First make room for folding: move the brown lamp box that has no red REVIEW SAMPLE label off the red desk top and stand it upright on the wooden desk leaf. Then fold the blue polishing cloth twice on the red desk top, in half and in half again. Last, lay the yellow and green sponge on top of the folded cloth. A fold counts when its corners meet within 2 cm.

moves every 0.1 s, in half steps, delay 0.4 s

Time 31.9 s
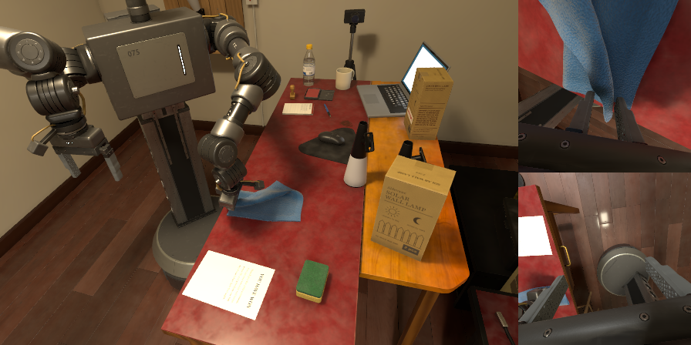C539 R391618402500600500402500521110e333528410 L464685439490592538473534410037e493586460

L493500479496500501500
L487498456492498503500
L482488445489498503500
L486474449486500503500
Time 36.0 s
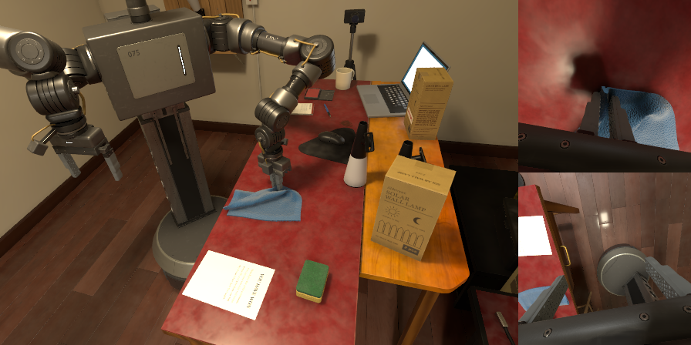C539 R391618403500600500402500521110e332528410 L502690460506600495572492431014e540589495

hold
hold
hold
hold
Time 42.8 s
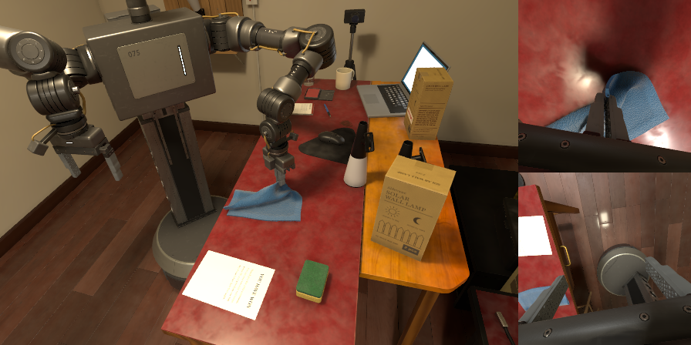C539 R391618402500600500402500521110e332528410 L505678452503600500553498415005e539581493

L510508462510540501500
L508512463510540501500
L507516465508538503500
L507520465508536503500
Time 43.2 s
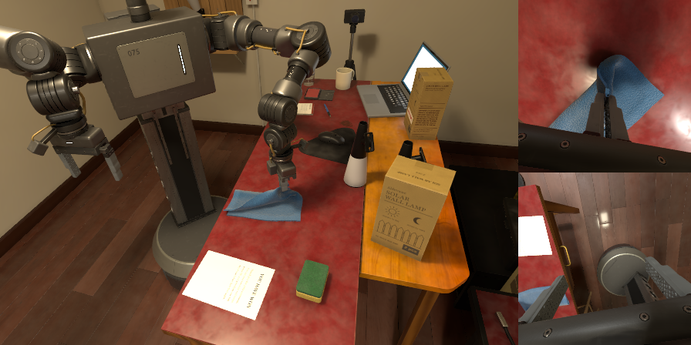C539 R391618402500600500402500521110e333528410 L507677443501600507528506404004e533577485

L508526466508534503500
L508530466507528501500
L506532469504520501540
L503520480501512501540
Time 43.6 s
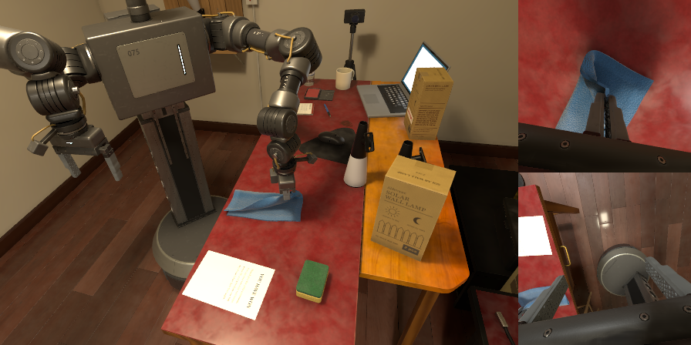C539 R391618402500600500402500521110e333528410 L509679435502599513501513401004e525578477

L500506494500504500540
L501500501499500499534
L501500501499500499500
hold
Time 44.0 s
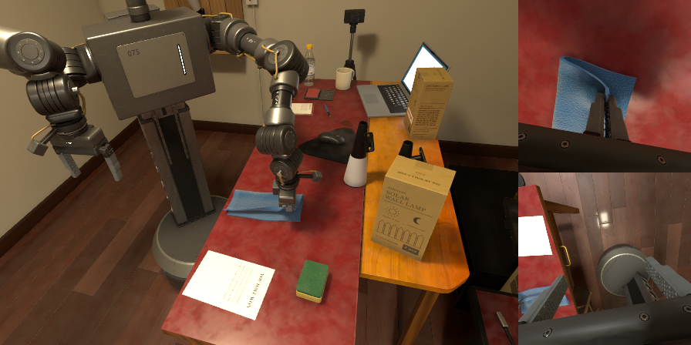C539 R391618402500600500402500521110e333528410 L510686428502598517483517403006e514583469

hold
hold
hold
hold
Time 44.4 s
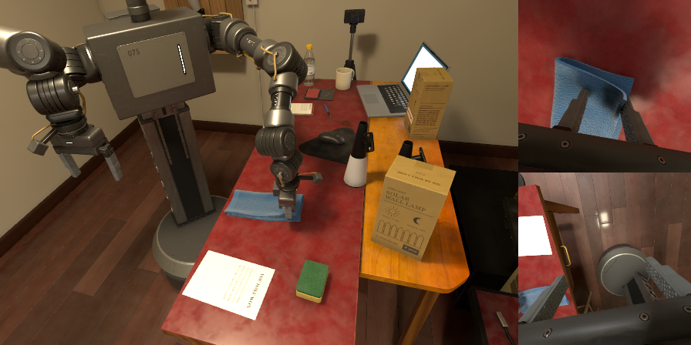C539 R391618403500600500402500521110e333528410 L510686428503599517482517403046e513584469

L494498477
L490496453496500501500
L487490442493500501500
L490476448493500501500
L494446466490502501500
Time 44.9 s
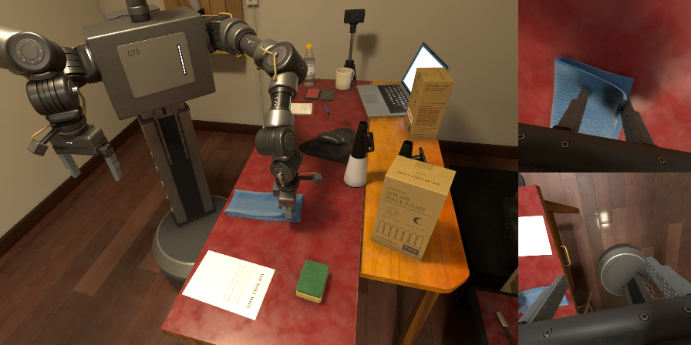C539 R391618402500600500402500521110e333528410 L510686428503599517482517403046e513584469

L501424487489508503500
L508440506490530507500
L508470514493552510503
L510492518496564510500
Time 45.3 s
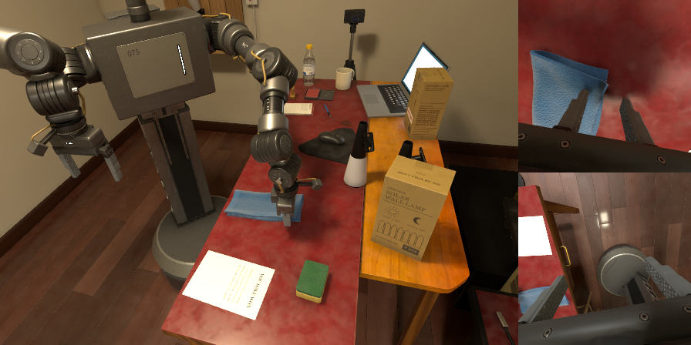C539 R391619402500600500402500521110e333528410 L508684418502599514482514403046e505585464

L513496521496570510503e537486525
L513498527497570511500e538496527
L513496527496570510500e534492525
L514498528494570508500e531486525
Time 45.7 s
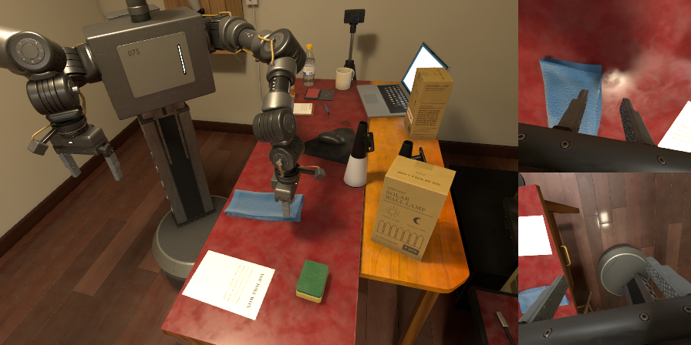C539 R391618403500600500402500521110e333528410 L509672418500600506462506408047e513575469

L516498527494570508500e538494530
L514498525493570510500
L513498524492568508500e531494528
L511500525492564508500e533500530
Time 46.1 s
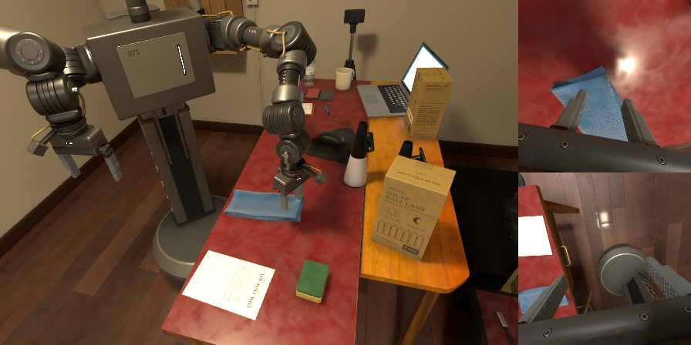C539 R391618402500600500402500521110e333528410 L512672422495600505422499437050e520572474

L510498521493558507500
L508498517494544506500
L506500511497530503500
L503500506499514501500
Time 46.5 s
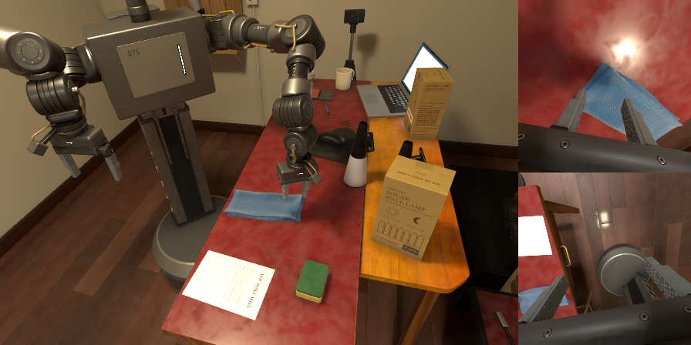C539 R391619402500600500402500521110e333528410 L515671428491600503402492483050e527571480

hold
hold
L499520499500500500500e500520497
L497544497500502500500e496546493
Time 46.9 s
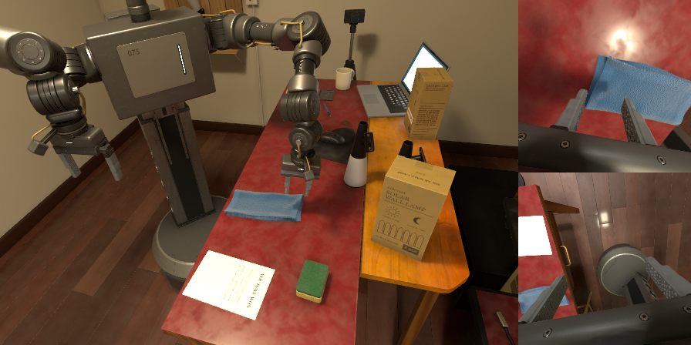C539 R391618403500600500402500521110e333528410 L516671432488599502402488516050e531570484

L493562496500504500500
L493564496
L494554497500502500500
L496542499
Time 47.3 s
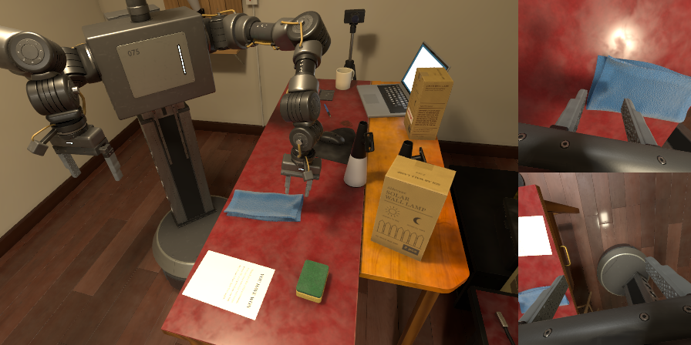C539 R391618403500600500402500521110e333528410 L516672432488599502402488518050e531571484

L497534500
L497526500500500500492
L496514501
L492506503500500500484
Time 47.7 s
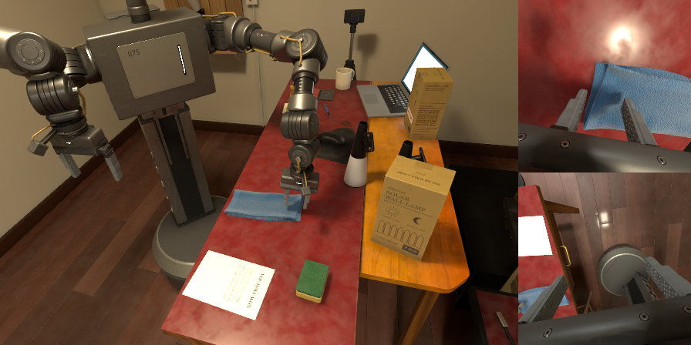C539 R391618402500600500402500521110e333528410 L515685431488599503403488520050e529581481

L489504503
L490504504500500500490
L490502504
L492502503500500500491
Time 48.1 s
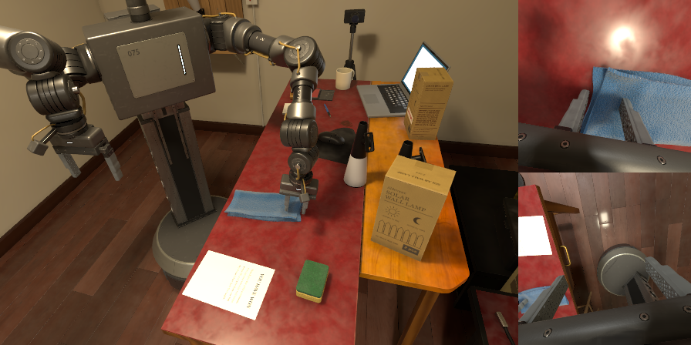C539 R391618403500600500402500521110e333528410 L515690431488599503403488520042e528585480

L490504501500500500500
L492504503500500500492
L489502503500500500492
L490504504500500500495
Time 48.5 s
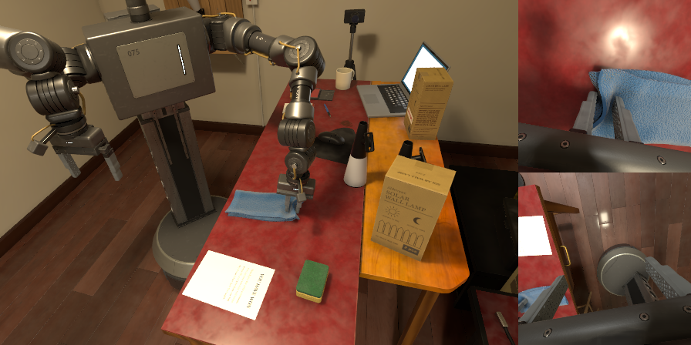C539 R391618403500600500402500521110e333528410 L512690431488599502403488520024e528585480

L493504501500500500495
L496502501
L496488501
L494474503
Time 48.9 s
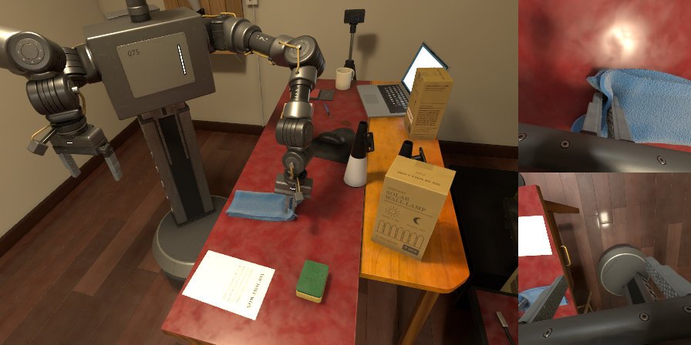C539 R391618403500600500402500521110e333528410 L510689432488599502403487520009e528585480

L496466501
L496468501
L497478500
hold
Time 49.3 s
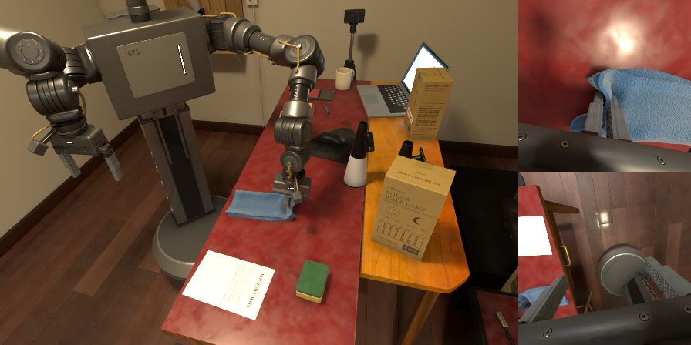C539 R391618402500600500402500521110e333528410 L509688432488599502403487520007e528584481

hold
L500500500
hold
L492490503500500497500
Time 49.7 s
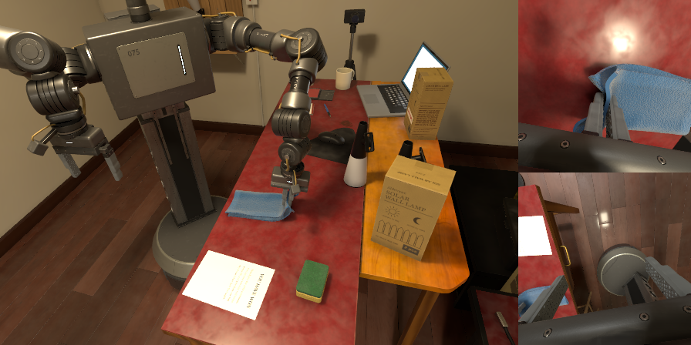C539 R391618403500600500402500521110e333528410 L508682432488599502403488520007e529580482

L476472504499500490500
L458462506496502482500
L445460507496502473500
L436468510494502466500
L432480511493504465500
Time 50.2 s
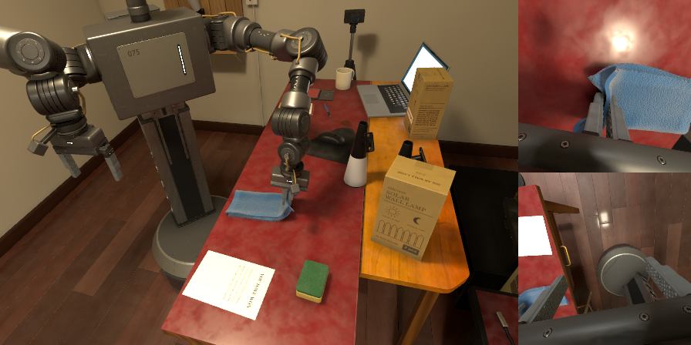C539 R391618402500600500402500521110e333528410 L508682432488599502403488520007e529579481

L432496511492504463500
L434508510493502462500
L435518511493502462500e378512435
L439524510494504463500e364512441
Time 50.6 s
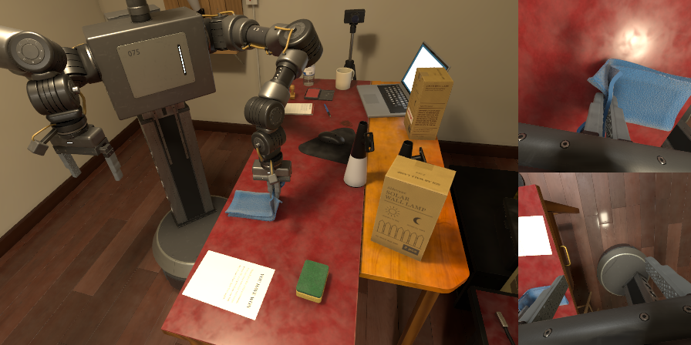C539 R391618403500600500402500521110e333528410 L498674434506600499403506522006e523572476

L443528508494504469500e368514453
L449528508496502479500e393524469
L456530510499500487500
L465528507499500493500
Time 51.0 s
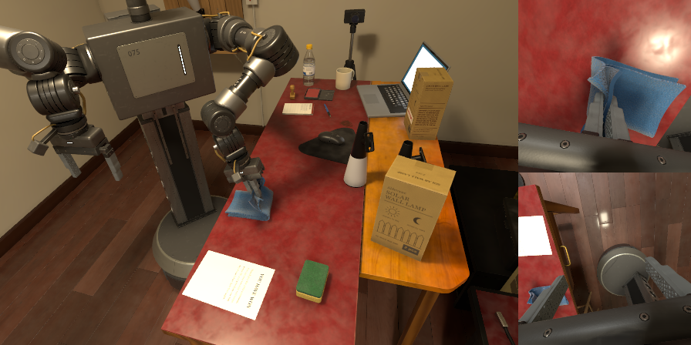C539 R391618402500600500402500521110e333528410 L484675436532595493408532523006e503572464

L476524504497500494528
L487510501499500496500
hold
hold
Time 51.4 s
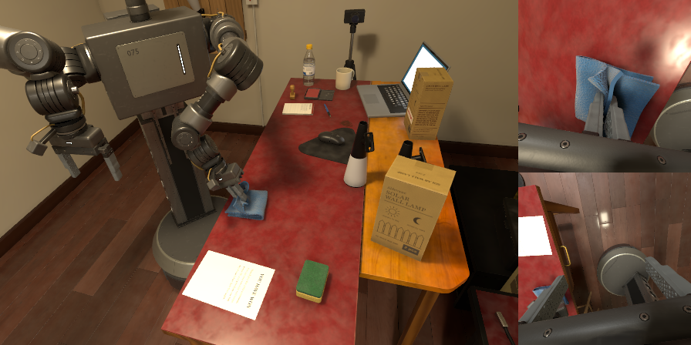C539 R391618402500600500402500521110e333528410 L473681437547588490415548523006e481577456

hold
hold
hold
hold
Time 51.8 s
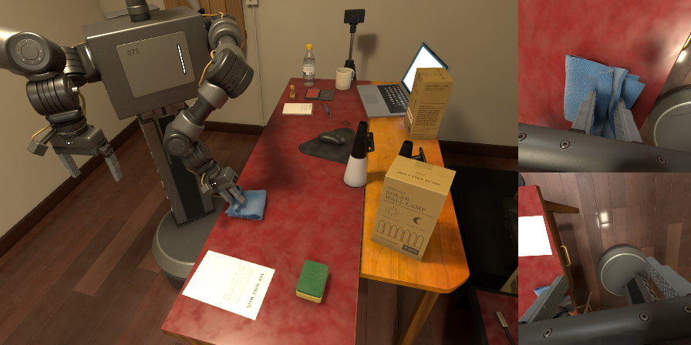C539 R391619402500600500402500521110e333528410 L469684438549586490416550523033e475581455

L477500506501500507500
L455498511504500513500
L445488513504500518500
L449474511504500521500
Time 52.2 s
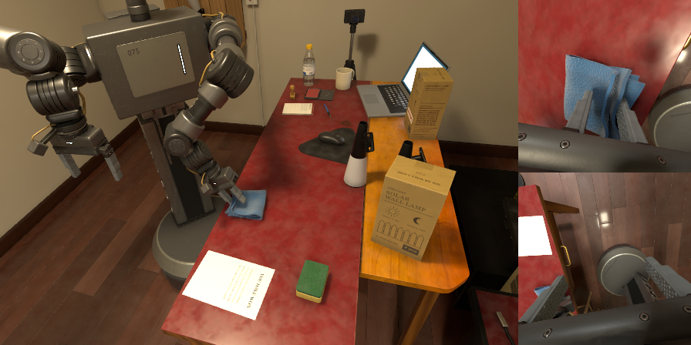C539 R391618402500600500402500521110e333528410 L469684438549587490416550523034e475581455

L466450506506500528500
L490432493504500533522
L531444466493498527500
L564470439480494520540
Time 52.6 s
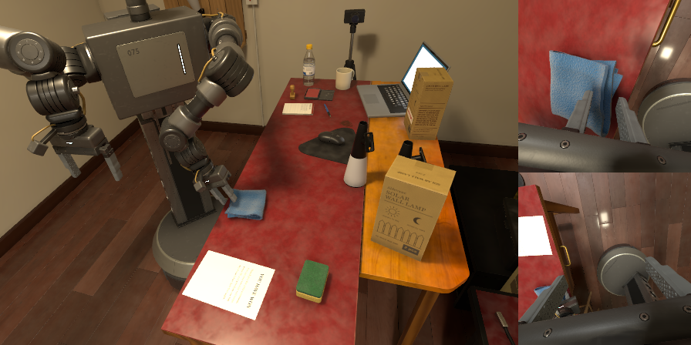C539 R391618402500600500402500521110e333528410 L461682440540591492412541524034e475580455

L585492421473492516528
L595500411467490513538
L598502408466490511500e589512544
L600502408466492511516e582516545
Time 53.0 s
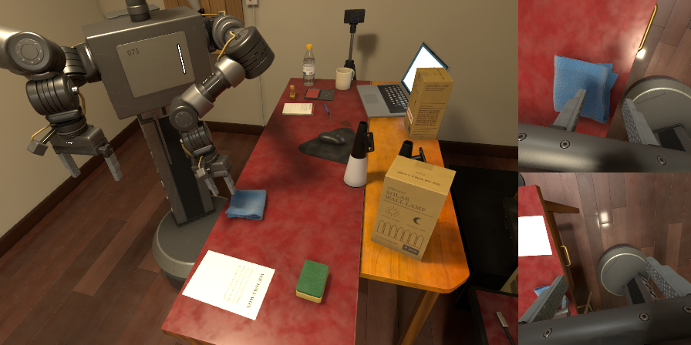C539 R391618403500600500402500521110e333528410 L461671436522597490406524523060e490570459

L599502409467492513500e576520548
L600502408467492516500
L598502408467492516500
L599500409467492516500
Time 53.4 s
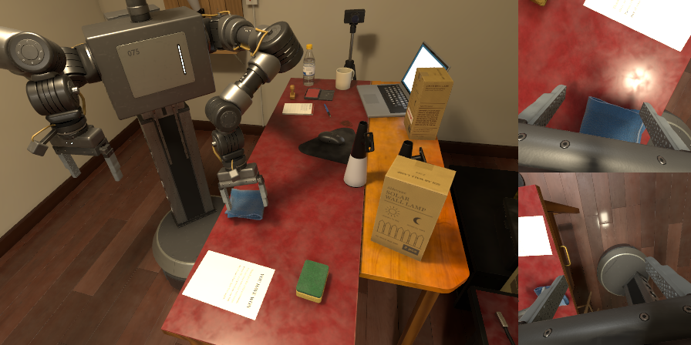C539 R391619402500600500402500521110e333528410 L481671417515594470402519511110e510571467

L595500414467494516500
L589500419469494514500
L568500438476494510500e510534513
L547500456484496507500
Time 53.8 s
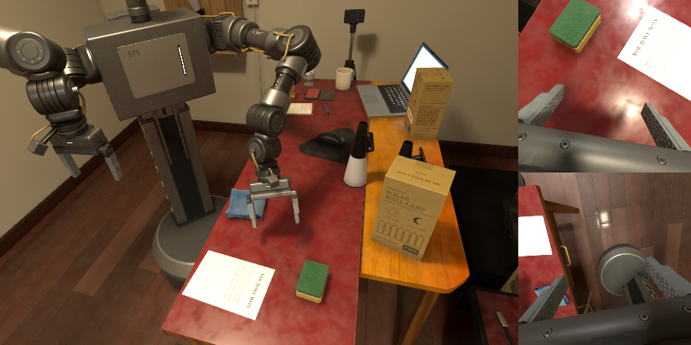C539 R391618402500600500402500521110e332528410 L501672399508586450401510502110e524576476

L521500476490498504500
L504502493496500501500
hold
hold
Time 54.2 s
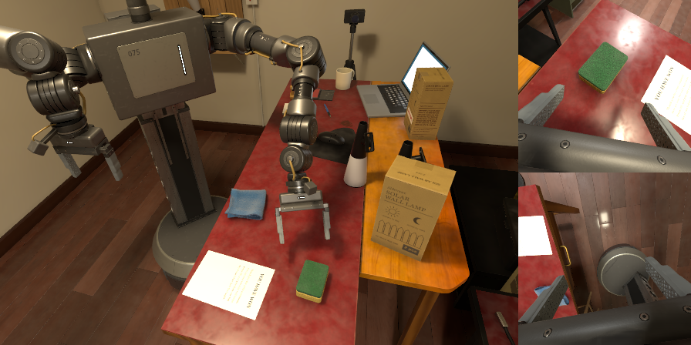C539 R391618402500600500402500521110e333528410 L518671384503576435400501497110e529585482

L500500500
L492498508503500500491
L477494525508500500500
L455492551517502500472
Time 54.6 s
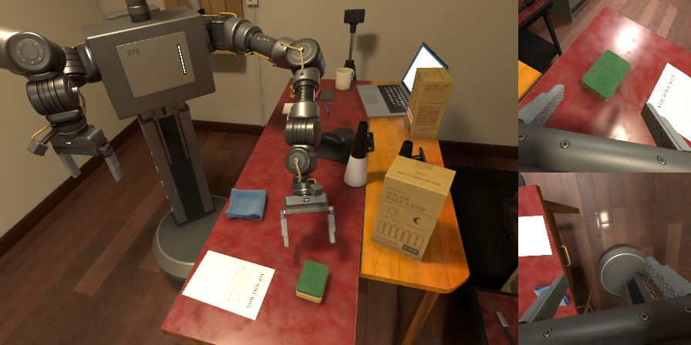C539 R391618402500600500402500521110e333528410 L520671382502574433400500497110e529587482

L432500576527502499500
L417506595533504499470
L411508600535504499500e480460480
L410508602538504499484
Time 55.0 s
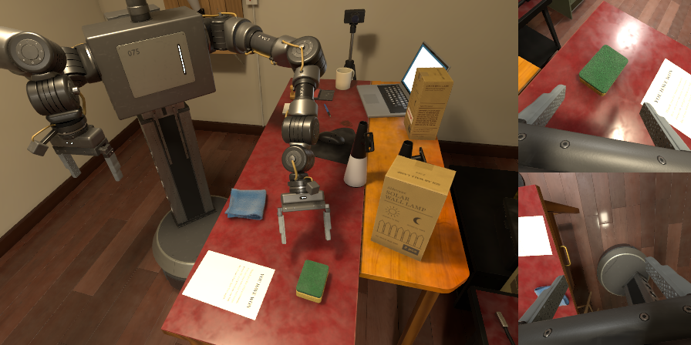C539 R391619402500600500402500521110e333528410 L517671386502577436400500497099e530586482

L410508605540502500500
L410506605540502500500
L410506607538504499500
L410506605537504500500e455488466
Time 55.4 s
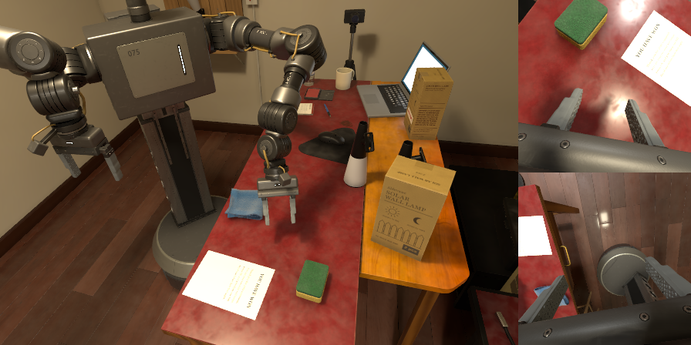C539 R391619403500600500402500521110e333528410 L500672405501589455400501499055e529578481

L414506600535504501500e452492466
L426504585531502500500e456494470
L445504564523502500500e462498476
L466502540516502501500e473500484
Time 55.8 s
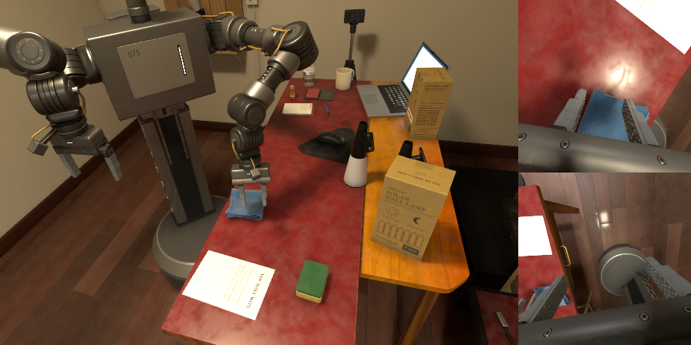C539 R391618402500600500402500521110e333528410 L481673426501598479400501502052e522573475

L486500517e489502494
L497500506503500500500
hold
hold
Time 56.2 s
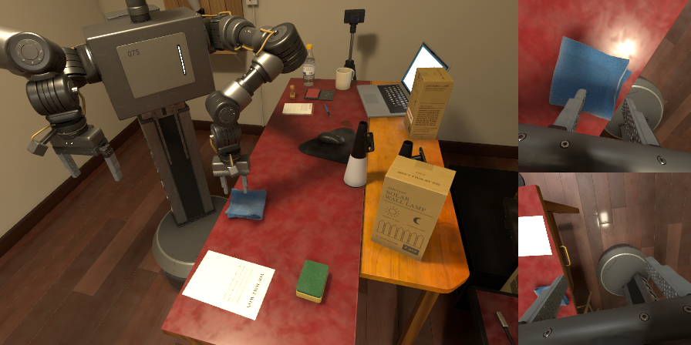C539 R391618402500600500402500521110e333528410 L467673441500600497400500504052e513572469

L500524500
L500546500
L500554500
L500548500
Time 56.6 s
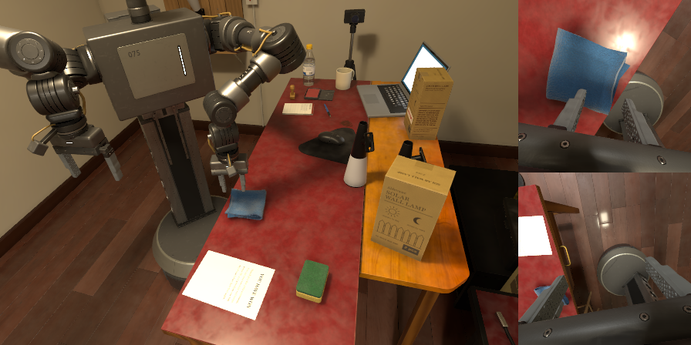C539 R391618402500600500402500521110e332528411 L466673443500600500400500504052e512572468

L500540500
L501530501500500500491
L504516501
L508506500500500500482
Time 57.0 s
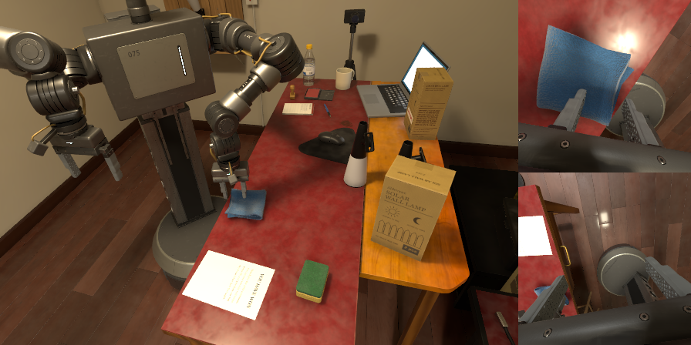C539 R391618402500600500402500521110e332528410 L466682443500600500400500504052e511578467

L510502499
L511502500500500500490
L511502500500500500490
L511500500500500500490
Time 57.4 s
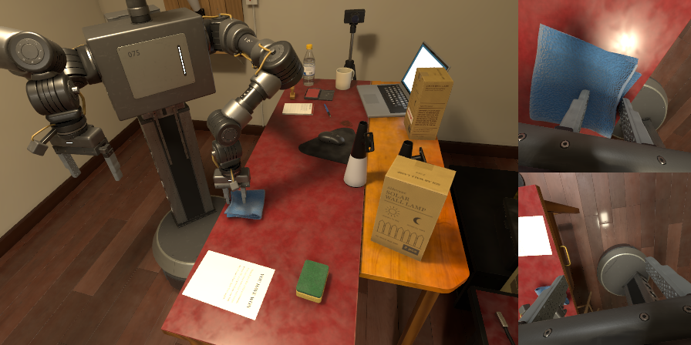C539 R391618402500600500402500521110e332528410 L467687443500600500400500504037e510583467

L511500500
L511502500500500500494
L511502500
L510502499
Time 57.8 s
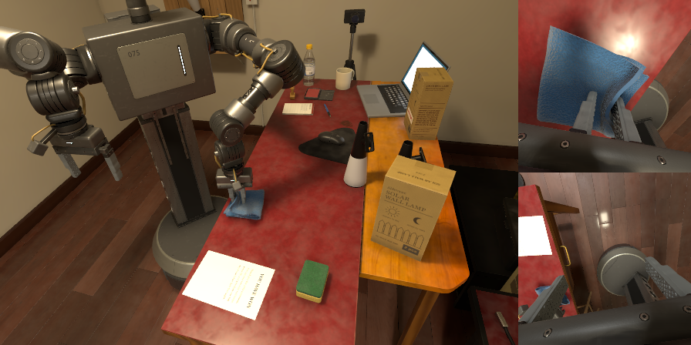C539 R391618402500600500402500521110e332528410 L469687443500600500400500504018e512583468

hold
hold
L503502500
hold
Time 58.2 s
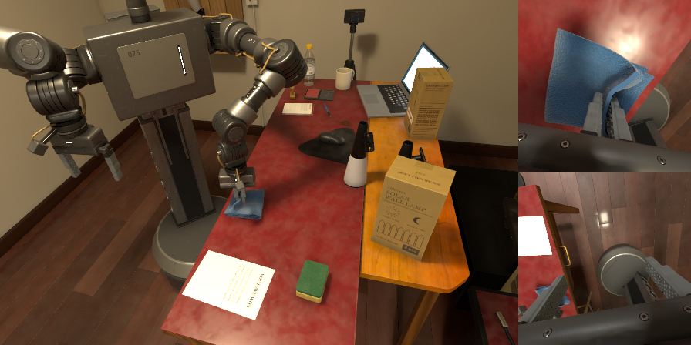C539 R391618403500600500402500521110e332528410 L471687443500600500400500504009e513582469

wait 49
L503494500
L506480500
L507470501
L506468500
L504476501
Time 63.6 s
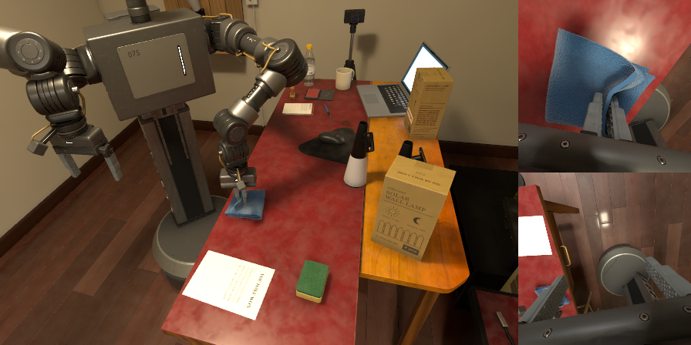C539 R391618402500600500402500521110e332528410 L472687442500600500400500504009e514582469

hold
L500498500
hold
hold
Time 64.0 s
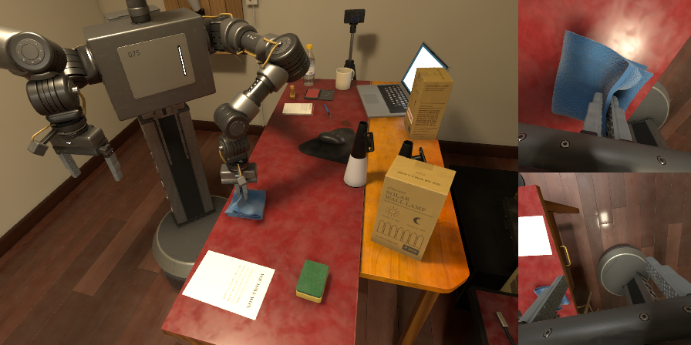C539 R391618402500600500402500521110e332528410 L473682442500600500400500504009e515579470

hold
L501496504499502493500
L503494506497506483500
L503494508496508473500
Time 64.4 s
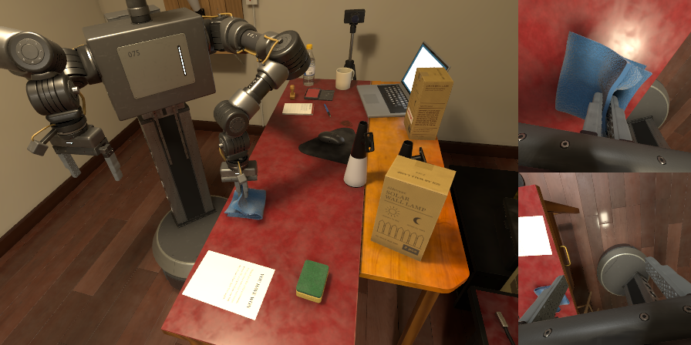C539 R391618402500600500402500521110e332528410 L473681442500600500400500504009e515577470

L501496510496508470500
L501498510496510467500
L500502508496510467500
L496510507497508472500
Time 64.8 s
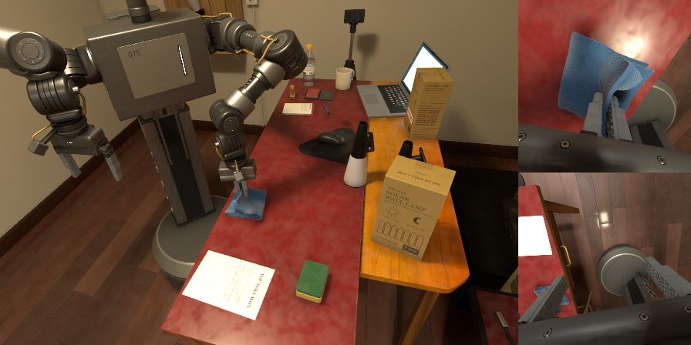C539 R391618402500600500402500521110e332528410 L474680443508600499401508507009e513576469

L490518507497506475500
L490520504499506479500
L492518503500506483528e441516483
L494512503499504490500
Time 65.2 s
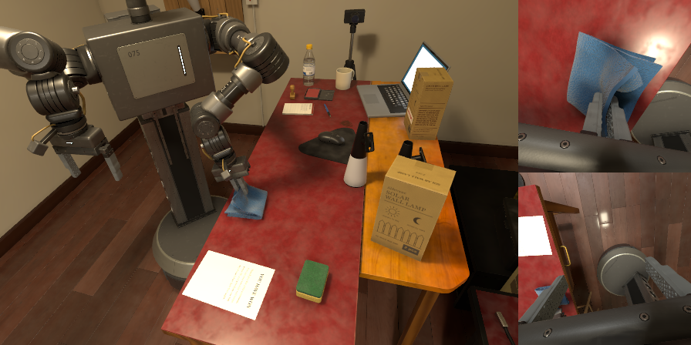C539 R391618402500600500402500521110e332528411 L474680445530595495405530513009e499575462

hold
hold
hold
hold
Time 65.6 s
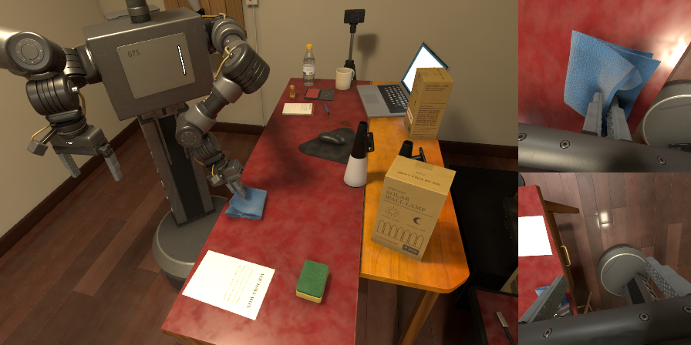C539 R391618402500600500402500521110e333528410 L472684446542590493411543516009e486579457

hold
hold
L493498487
L487498473
L482498467
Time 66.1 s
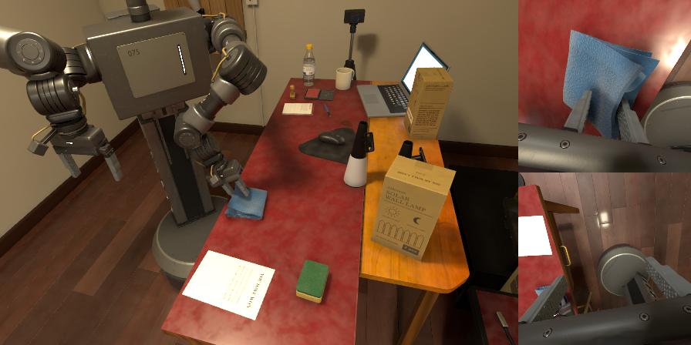C539 R391618402500600500402500521110e333528410 L472684446543590492411544516037e484580457

L477498469
L469496475501500504500
L459496479501500510500
L456492484503500514500
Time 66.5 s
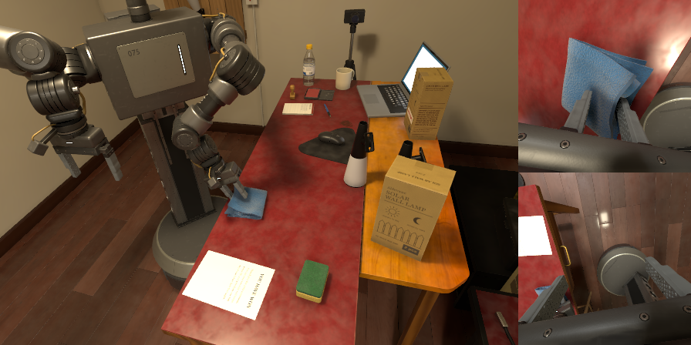C539 R391618402500600500402500521110e333528410 L470684442543590492411544516037e483580457

L456482487503500517500
L469458494503500520500
L480438497503500523500
L490438501504500521500
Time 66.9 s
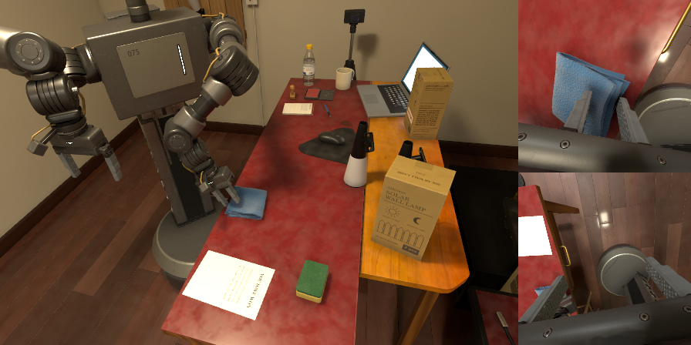C539 R391618402500600500402500521110e333528410 L463683437539592493410539516037e479580456

L496452501504500516500
L497474500503500508500
hold
hold
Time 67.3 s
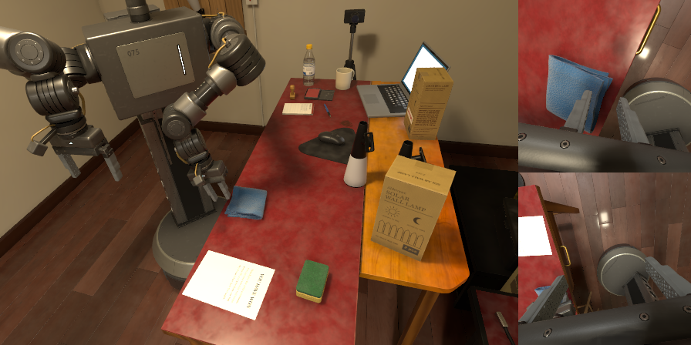C539 R391618402500600500402500521110e333528410 L457674436525597495405526517037e484573457

hold
hold
hold
L516498487496498501509
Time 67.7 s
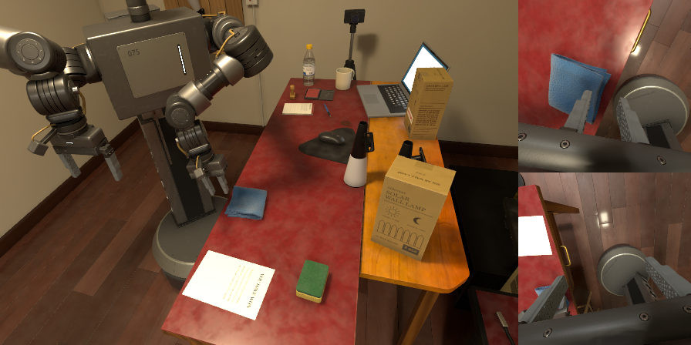C539 R391618402500600500402500521110e333528410 L456669436520598496404520518037e489569459

L534496472489498503530
L559498449480496506500
L579502435475496508540
L589506425470494510538e578502533
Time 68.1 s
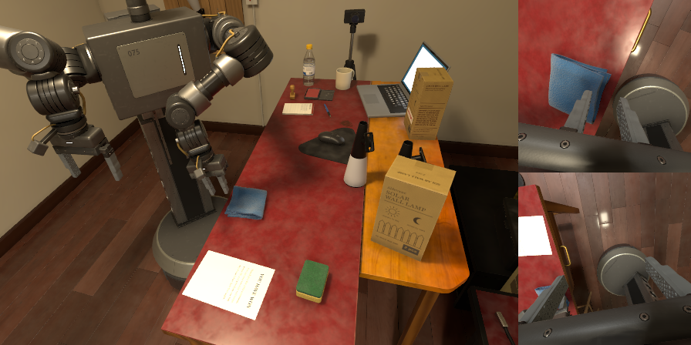C539 R391618402500600500402500521110e333528410 L456669436520598496404520518037e489569459

L592506422469494508540e579510537
L592504419469494508530e576516540
L592504419469494508500
L592504419469496511500
